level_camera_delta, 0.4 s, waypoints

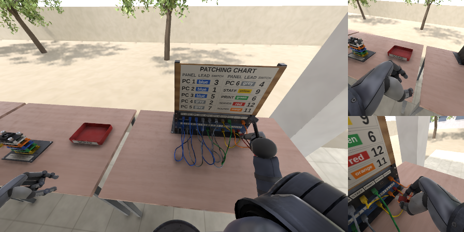R 377 495 390, -18 76 63, 96 1 27, 5, tips 16 32 124, 16 58 125, 7 46 63, -10 43 56, -22 42 51. L -456 479 156, 55 77 32, 50 0 -86, 18, tips 15 -24 124, 15 -70 125, 6 -43 74, -10 -40 66, -22 -39 60. Base. Head -22 42. Camera 1472, 0 67 74, 100 0 0

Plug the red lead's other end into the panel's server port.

R505496540499533499495t501508498i501492497m500499501r500500500l500500500 L500500500500500500501t500500500i500501500m500500500r500500500l500500499 B500500500 E501500
